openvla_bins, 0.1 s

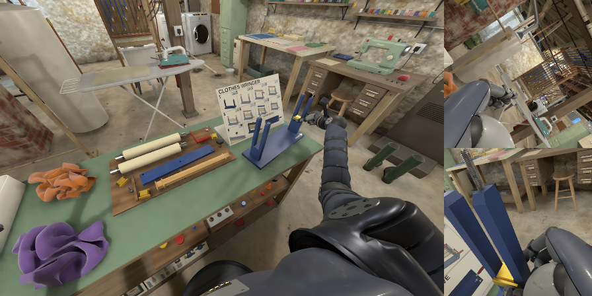R 429 -162 817, -55 1 84, 72 -51 47, 15, tips 15 26 124, 15 67 125, 7 45 63, -10 43 56, -22 42 51. L -465 133 278, 36 -78 52, 93 28 -23, 96, tips 15 12 123, 21 -106 124, 4 -106 125, -13 -107 122, -28 -104 102. Base. Head -26 46. Camera 582, 0 -70 -72

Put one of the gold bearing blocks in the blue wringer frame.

128 129 129 128 128 128 1 128 128 128 128 128 128 128 128 128 128 128 128 128 128 128 128 128 128 128 128 128 255 128 128 128 128 128 128 128 128 128 128 128 128 128 128 128 128 128 128 128 128
